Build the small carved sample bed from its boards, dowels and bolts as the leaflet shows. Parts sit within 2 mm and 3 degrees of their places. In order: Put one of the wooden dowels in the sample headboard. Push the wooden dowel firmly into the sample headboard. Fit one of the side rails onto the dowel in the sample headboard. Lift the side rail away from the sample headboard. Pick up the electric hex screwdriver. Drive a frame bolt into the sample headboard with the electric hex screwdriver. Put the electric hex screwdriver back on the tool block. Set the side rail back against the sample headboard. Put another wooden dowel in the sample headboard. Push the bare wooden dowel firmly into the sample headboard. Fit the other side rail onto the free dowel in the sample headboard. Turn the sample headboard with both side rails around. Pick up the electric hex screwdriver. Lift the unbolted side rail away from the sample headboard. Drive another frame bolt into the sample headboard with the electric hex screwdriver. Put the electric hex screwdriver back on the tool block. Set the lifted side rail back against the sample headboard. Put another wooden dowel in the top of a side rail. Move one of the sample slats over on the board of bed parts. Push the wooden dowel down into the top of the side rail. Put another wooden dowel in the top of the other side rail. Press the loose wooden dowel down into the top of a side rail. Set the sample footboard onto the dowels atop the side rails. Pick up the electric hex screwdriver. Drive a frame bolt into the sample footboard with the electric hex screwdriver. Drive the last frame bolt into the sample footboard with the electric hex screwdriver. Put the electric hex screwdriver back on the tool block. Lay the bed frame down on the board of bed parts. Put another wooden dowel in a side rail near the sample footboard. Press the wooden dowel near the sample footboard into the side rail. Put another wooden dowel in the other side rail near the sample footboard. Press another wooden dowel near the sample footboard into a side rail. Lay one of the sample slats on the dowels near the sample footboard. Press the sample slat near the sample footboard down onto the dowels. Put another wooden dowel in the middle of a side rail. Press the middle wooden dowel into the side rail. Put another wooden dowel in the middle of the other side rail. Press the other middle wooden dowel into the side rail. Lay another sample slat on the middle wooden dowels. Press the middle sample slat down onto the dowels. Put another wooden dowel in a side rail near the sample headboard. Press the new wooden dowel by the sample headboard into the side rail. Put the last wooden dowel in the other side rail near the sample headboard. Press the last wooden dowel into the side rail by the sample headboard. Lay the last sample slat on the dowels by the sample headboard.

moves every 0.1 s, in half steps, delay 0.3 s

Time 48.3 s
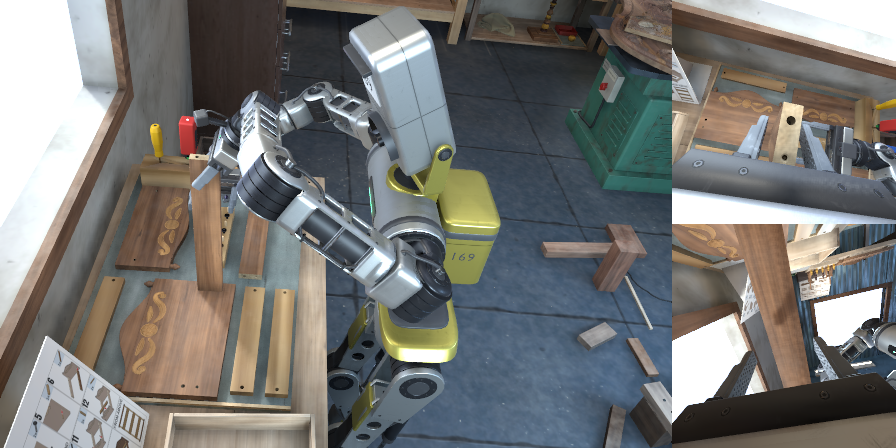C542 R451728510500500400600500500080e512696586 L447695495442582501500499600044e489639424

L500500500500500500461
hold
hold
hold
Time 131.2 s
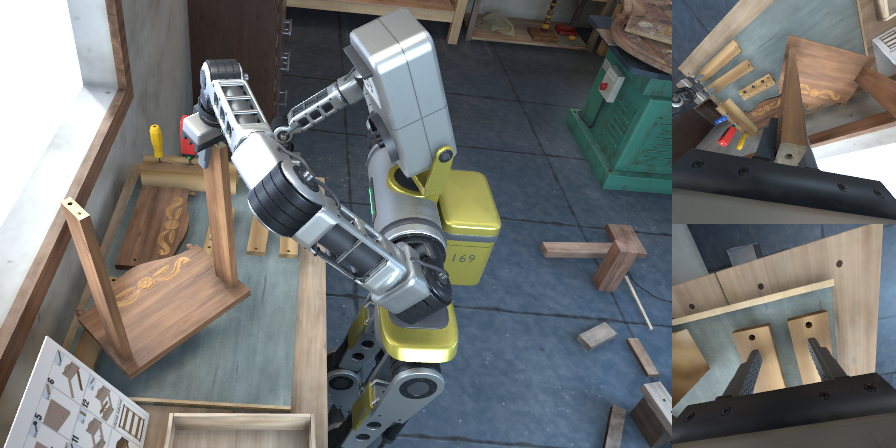C542 R487781596500600500600500499065e544682598 L457675482486597522420503440018e494632405

L518492481495556509500e501514463
L517492479495556509500e505510465
L517492479498556510500e504510466
L517492479499556511500e502512468
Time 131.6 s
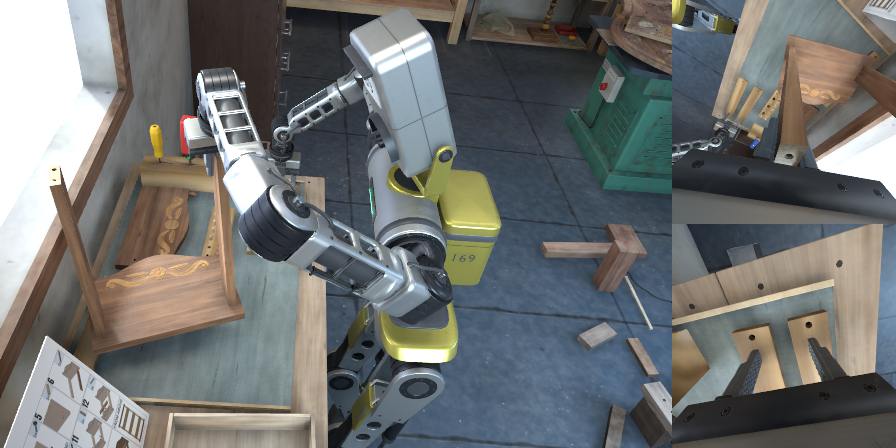C542 R487781596500600500600500499065e544682598 L462675477496597525403503475018e492637398

L518492481500556510500e503512469
L517492479502556509500e503514472
L515490480502556509500e503514475
L516490482503556507500e504512476
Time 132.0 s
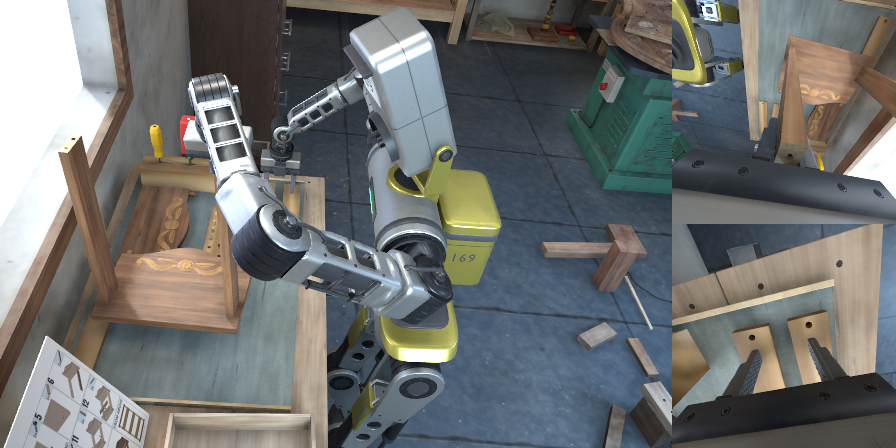C542 R487781596500600500600500499065e544682598 L467675469510597523403504525018e490640394

L516492482505556509500e503512475
L516494482506558508500e503514475
L516498482507556505500e503518472
L518504481508556504500e500520474
